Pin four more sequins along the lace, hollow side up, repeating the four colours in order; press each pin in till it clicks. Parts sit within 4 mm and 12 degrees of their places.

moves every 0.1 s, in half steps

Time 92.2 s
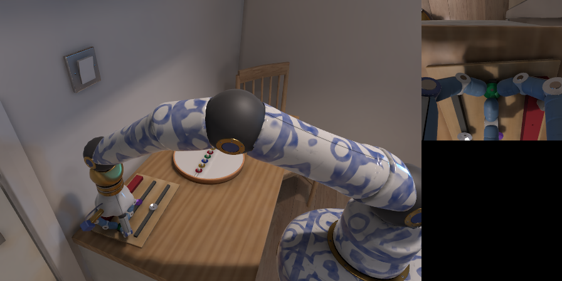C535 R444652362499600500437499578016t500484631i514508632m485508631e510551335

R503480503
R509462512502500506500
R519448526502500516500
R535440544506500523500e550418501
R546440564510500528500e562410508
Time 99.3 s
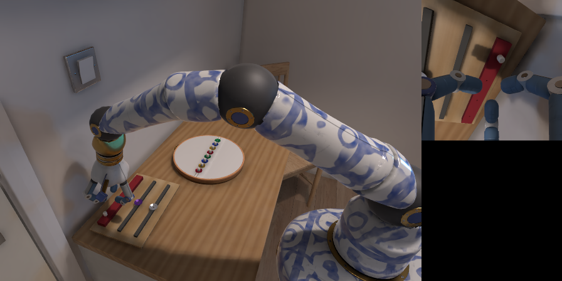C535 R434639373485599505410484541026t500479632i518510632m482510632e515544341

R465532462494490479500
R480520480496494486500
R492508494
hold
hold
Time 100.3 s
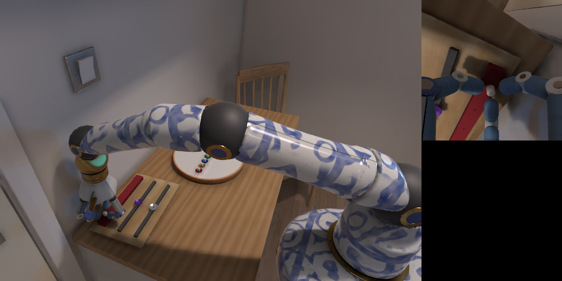C535 R431650370494600503408493538022t500481632i516509632m484509632e507560343

R500504500t500499500i500500501m500500501
Rt500501500i498499499m503499499
Rt500501501i500500501m500500501
R500500500t500501500i499499499m502499499
Rt500501501i499500501m501500501
Rt500504501i496498501m504498501
hold
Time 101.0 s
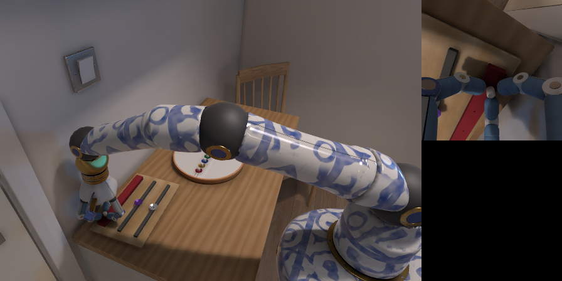C535 R431650370493600503408493538015t500484633i513508633m487508633e507561343

Rt500505500i496498500m504497500
Rt500505500i495497500m505497500
Rt500505500i495497500m505497500
Rt500500499i498499500m500500499
Rt500503497i496498496m504497496
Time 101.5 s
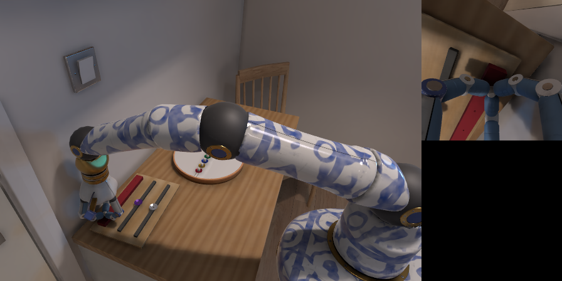C535 R431650370493600503408493538007t500488633i509506634m490506634e507560343

Rt500506494i492495492m508495492
Rt500507495i491495492m510494492
Rt500505497i494496496m508496495
Ri494497496
Rm507496496
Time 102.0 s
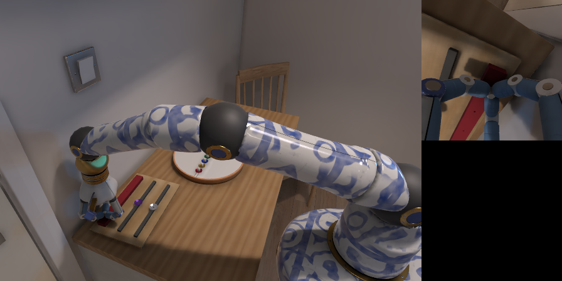C535 R431650370493600503408493538005t500489632i509505632m491505632e507561343

hold
R500496500
R500484500
R502470501
R514458513500502506500
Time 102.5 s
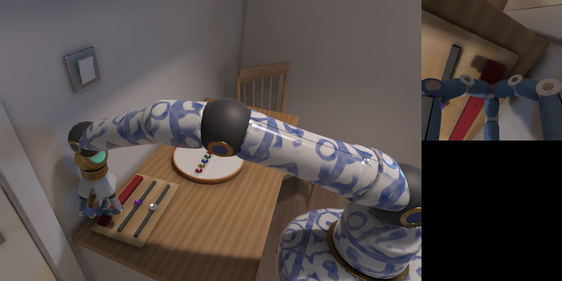C535 R431646370493600503408492538005t500488632i509505632m491505632e508559343

R527452530502506514500
R545450550506510523500e547402491
R561454566508512529500e560396498
R572464576510512528500i493496495m507495494e563406512
R574478582512512528500t500506497m508495494
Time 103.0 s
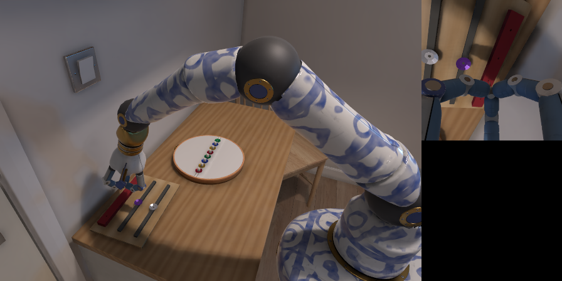C535 R444634386471595510416469545005t500488632i509505632m491505632e521535343

R574490582513512525500
R576496581515514525500t500506496
R576500581517514524500t500506496i492496494
R574502582516514522500m508494494
R574502583515514517500
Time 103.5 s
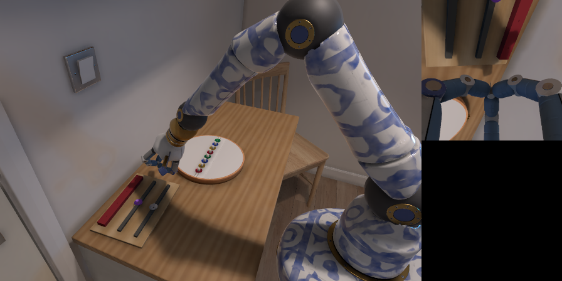C535 R464634408453584528431445548005t500489632i509505632m491505632e538522358

R574500583513514511500
R570498583506514498500
R568500583496514486500
R568500583488514478500t500507495i491495494m509494493
R569500585484514473500
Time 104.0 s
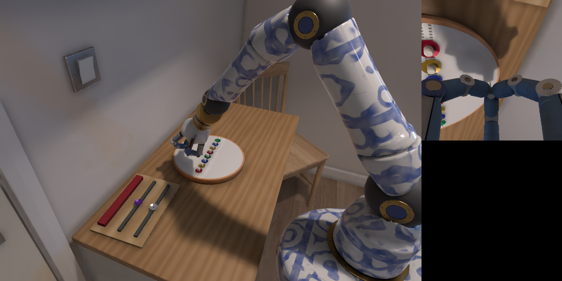C535 R483634430463587532434451557005t500489632i509505632m491505632e545521367

R569498585480514472500
R569500587478514473500
R569508587479512475500
R566516584477512475500
R563528578473512478500
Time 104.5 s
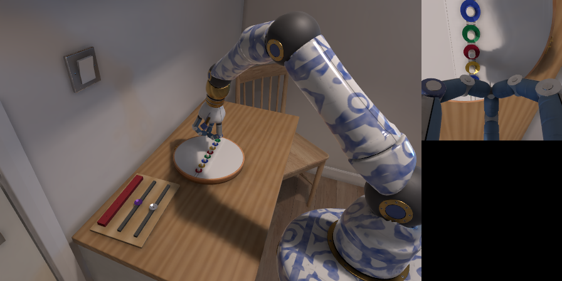C535 R501636452488598515433481572005t500489632i508505632m491505632e539532377

R556534570474512480500
R543536551477510483500
R525530531482508488500
R510520516
R503512505
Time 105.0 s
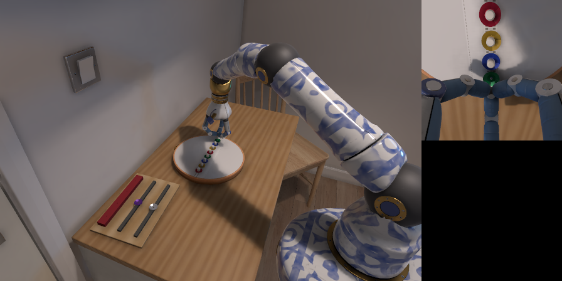C535 R510644462500600500437500578005t500489632i508505632m491505632e538549392

hold
R498502499
hold
hold
R500500500
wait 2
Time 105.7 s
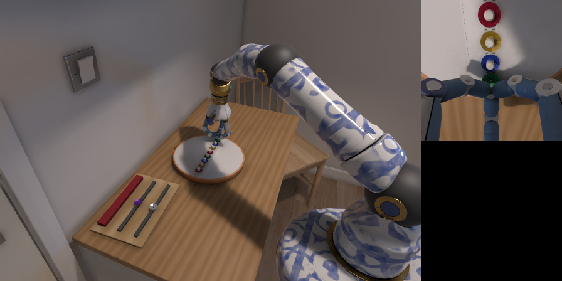C535 R509644462499600500437499578005t500489632i508505632m491505632e538550392

R501504502
R501508504
R499510504
R498508501
R501508498
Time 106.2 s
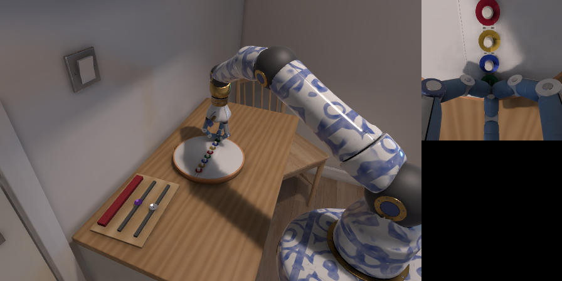C535 R509647462499600500437499578005t500489632i508505632m491505632e538551393

R501508498
R502510499
R502512499499500498500
hold
R500504500
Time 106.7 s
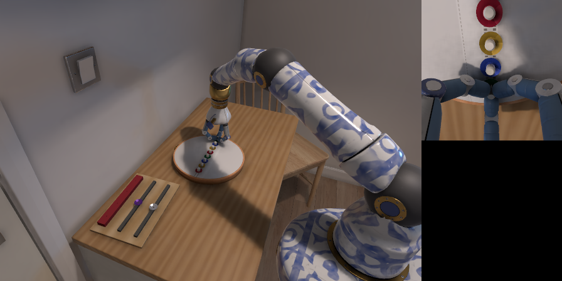C535 R510649462500600500437500578005t500489632i508505631m491505632e537552393

hold
hold
Rt500504498i495498497m505497497
Rt500500501i499500500m501500500
Rt500499500i501500500m499500500
Rt500498500i501501500m499500500
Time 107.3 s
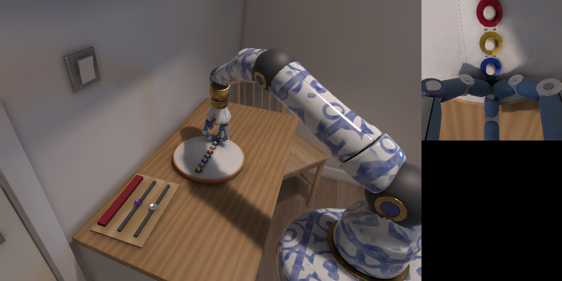C535 R510649462500600500437500578007t500488633i509505632m491505632e537552393

Rt500498499i502501500m498501500
Rt500498500i502501500
Rt500498500i502501500m498501500
Rt500499500
R500494500i502501500m498501500
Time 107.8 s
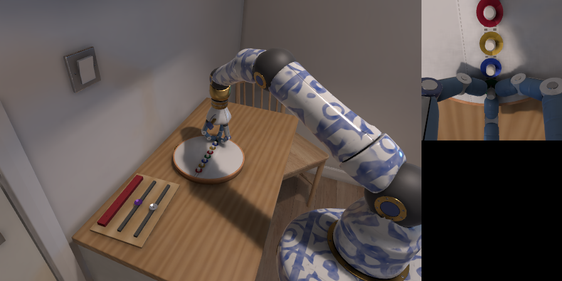C535 R510649462500600500437500578012t500485632i512507632m488506632e537553393

R500482500
R500476500
R502476499i501501501
R502482499
R499490498
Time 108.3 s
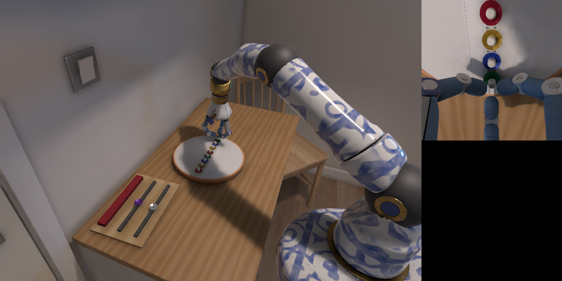C535 R510644462500600500437500578014t500485632i513508632m487507632e538550392

hold
R500500500
hold
Rt500504500i496497500m504498500
hold
Rt500504501i496497500
Rt500504500i495498499m504498500
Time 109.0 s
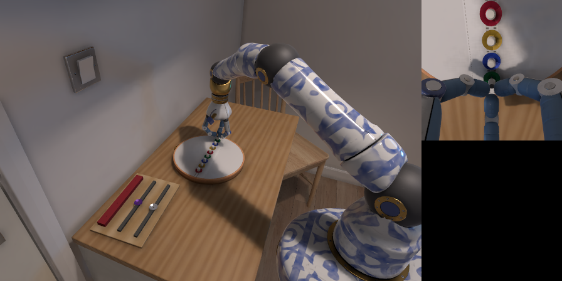C535 R510644462500600500437500578007t500489632i510505633m490506632e538550392

Rt500504500i495498500m504498500
Rt500505500i495498500m504498500
Rt500505500i496497500m504498500
Rt500502499i497498498m503498498
R500504500t500503498i496497497m505497497
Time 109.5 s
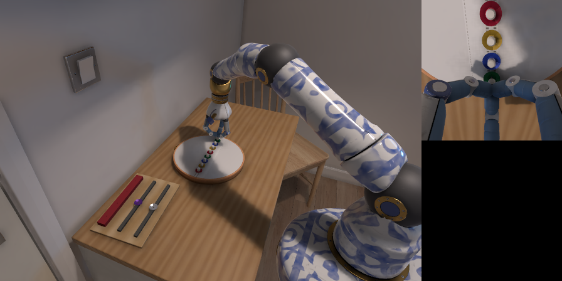C535 R510644462500600500437500578000t500493634i506504634m493504634e538550392

R500510500t500503497i495497496
R500514500
R500516500
R500518500t500507496i492495494m509495494
R500522500t500513490i483490485m517490485
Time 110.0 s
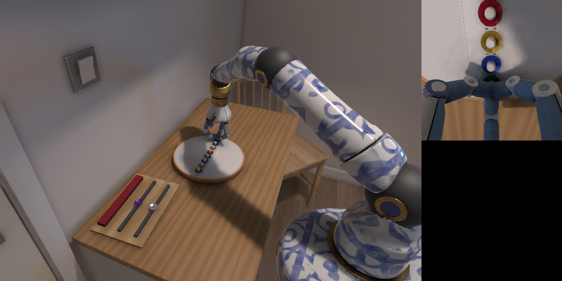C535 R510647462500600500437500578000t500493633i506504633m493504633e538551393

R500520500t500519484i476486475m524487475
Rt500519484i477485475m524487475
hold
Rt500518486
hold
R499506498501500502500t500514489i481488481m520489481
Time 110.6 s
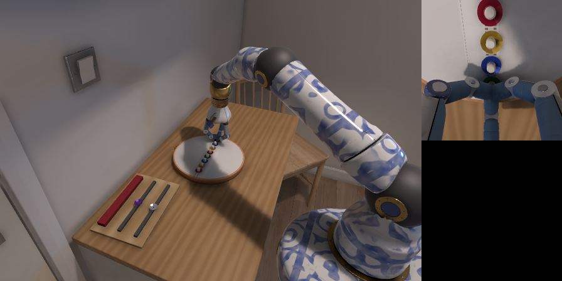C535 R510647462500600500437500578000t500494631i505504631m494503632e538552393

R501492498505500505500t500498497i497497493m505498493e498478484
R507474488512500507500t500480502i516508501m485509501
R515454473520500511500t500478503i523512502m478514502
R527448455525500516500t500477504i522513504
R538450440529500517500m487508502
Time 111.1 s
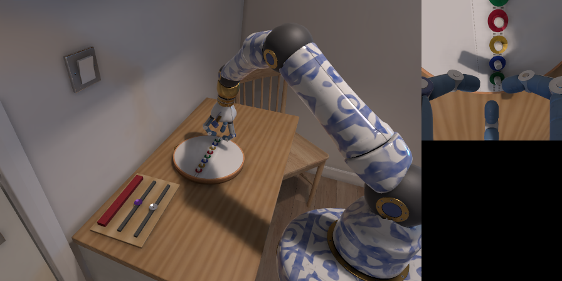C535 R513640457491599514438483576037t500473634i523513633m477513633e541535383

R542454433529500517500
R543454430529500517500
R542456433527502515500
R539460436525502516500
R533468447522500513500
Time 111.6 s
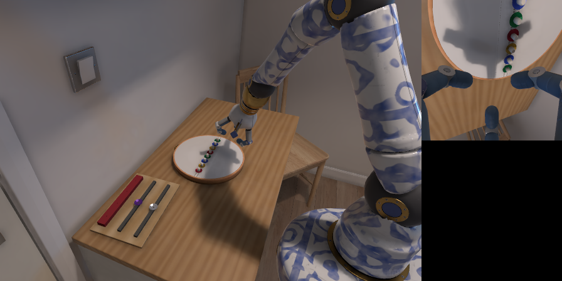C535 R522627440476589540443454568050t500467634i529517634m472516634e561512366

R526476464515500508500
R515486477507500504500
R506496490503500503500
hold
hold
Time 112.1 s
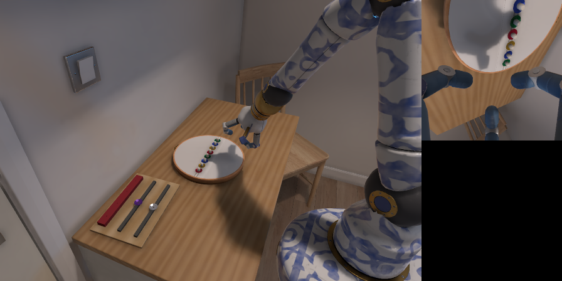C535 R526624435471584547446446564050t500467634i529517634m472516634e571508363

hold
hold
hold
hold
hold
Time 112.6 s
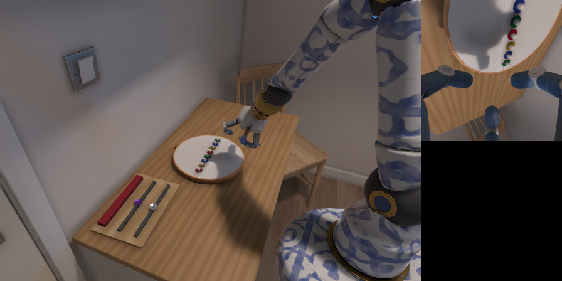C535 R526624435471584546446446564050t500467634i529517634m472516634e571508363

hold
hold
hold
hold
hold
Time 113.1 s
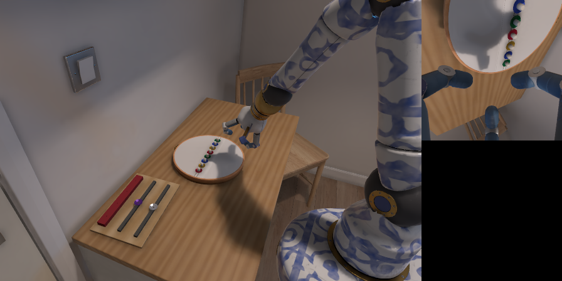C535 R526624435471584546446446564050t500467634i529517634m472516634e571508363

done
